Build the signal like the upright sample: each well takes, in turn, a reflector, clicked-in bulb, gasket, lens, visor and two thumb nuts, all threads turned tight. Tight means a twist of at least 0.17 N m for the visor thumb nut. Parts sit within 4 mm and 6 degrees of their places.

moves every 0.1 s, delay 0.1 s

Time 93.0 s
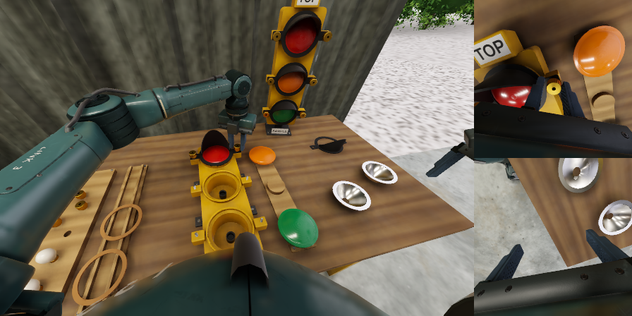C544 R615577294500600500502500600110e633546225 L500597359500600500596500473030e439543314 E503544

L499500498500444501500
L500500499500444501500e499499500
L500500500500443500500
L500501498499444501500
L499500499500444501500e500499501
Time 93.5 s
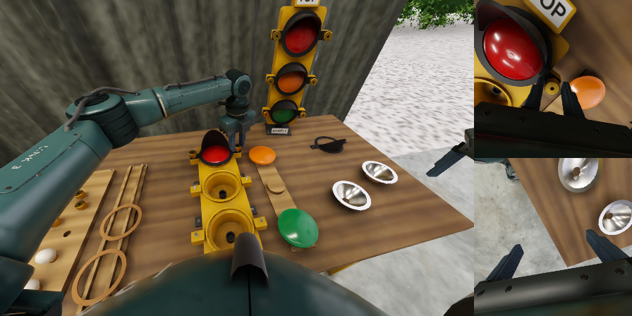C544 R615577294500600500502500600110e633546225 L500597358500600500571500570030e439543314 E503544

L500500500500444500500
L500500500500444500500
L500500500500444500500e500499501
L500500500500444501500
L500500500500444501500
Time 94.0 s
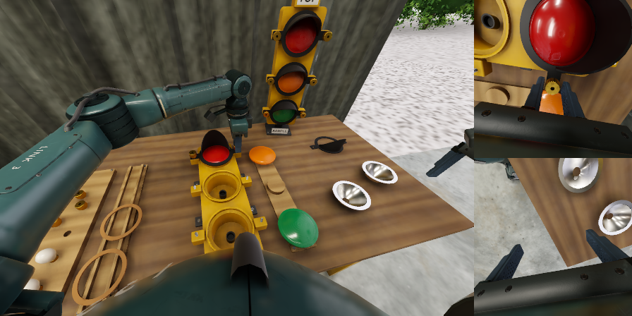C544 R615577294500600500502500600110e633546225 L500597358500600500475500597030e439543314 E503544

L500500500500445500500e500500501
L500500500500444500500
L500500500500444500500
L500500500500445500500e500499501
L500500499500444501500
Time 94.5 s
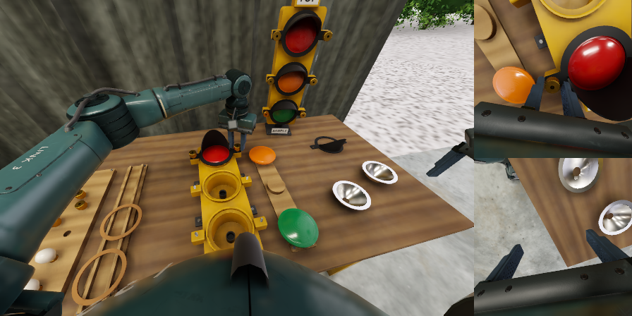C544 R615577294500600500502500600110e633546225 L500597358500600500404500527030e439543314 E503544

L499500498499444501500
L500500499500444500500e500500501
L500501501500444500500
L499501499499444500500
Re500500501 L499500499500448500500e500499500
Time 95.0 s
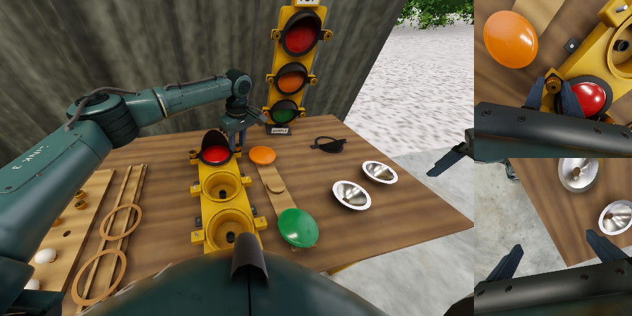C544 R615577294500600500502500600110e633546225 L500597358500600500428499430030e439543314 E503544

L500500500500467501500
hold
L501500500500498500500
L500500500500500500470
hold
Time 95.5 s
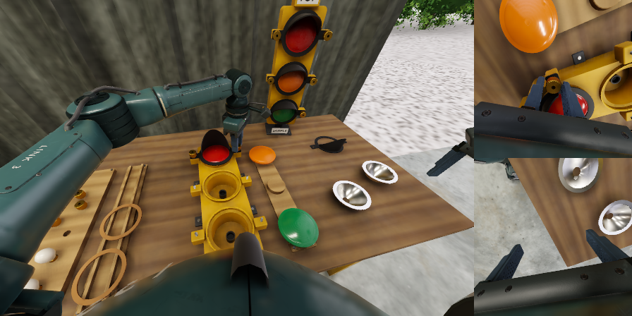C544 R615576294500600500502500600110e633546225 L500596358499600500461499408029e439542314 E503544

hold
hold
L500500500500504500500
L500500500500523499500
L500500500500544499500
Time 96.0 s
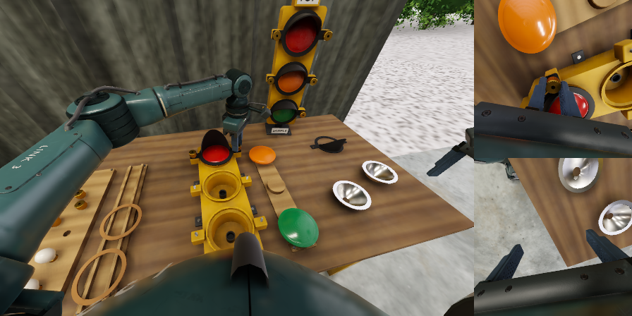C544 R615576294500600500502500600110e633546225 L500596358499600499456499410023e439542314 E503544

L500500500500555499500e499499501
L500500500500556499500
L500500500500557499500
L500500499500556499500e499500501
L499500499500556499500
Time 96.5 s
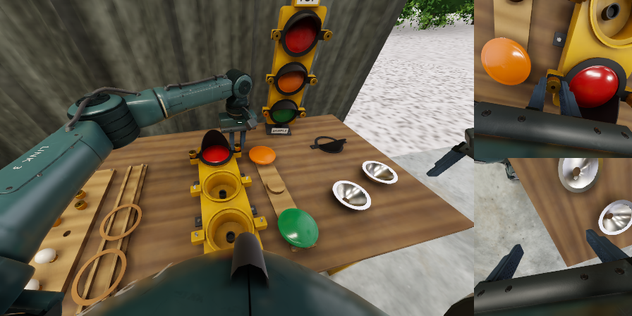C544 R615576294500600500502500600110e633546225 L500597358499600500401499490023e439543314 E503544

L499500499500556499500
L499500499499556499500e499499500
L499500499499556500500
L498500500500556500500
L498500500500556500500e498499500
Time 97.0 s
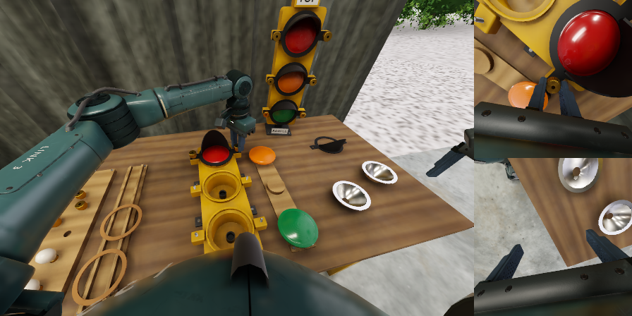C544 R615577294500600500502500600110e633546225 L500597358499600500441500581023e439543314 E503544

L498499500499556500500
L498499500499555500500
L498499500499556499500
L498499501499556499500e498498500
L498499501500556500500
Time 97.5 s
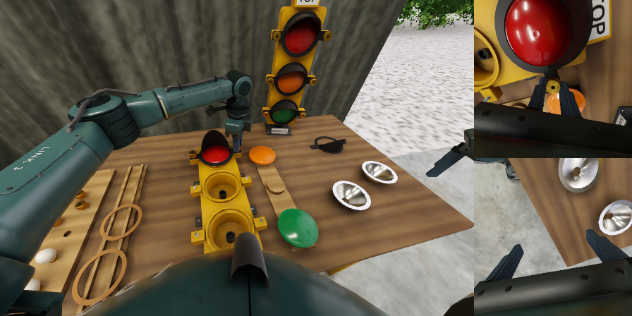C544 R615577294500600500502500600110e633546225 L500597358500600500541500591023e439544314 E503544

L498499501500555500500
L498499501500556500500e499499500
L498499502500556499500
L498499502500556499500
L499499502501555499500e498498500
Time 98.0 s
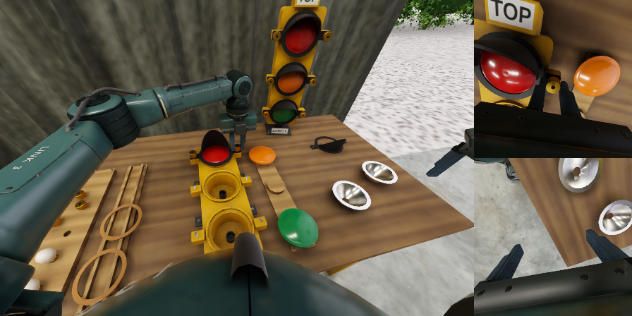C544 R615577294500600500502500600110e633546225 L500597358499600499599501510023e439543314 E503544

L499499502501556499500
L499499502500552499500
L499499502500533499500
hold
hold
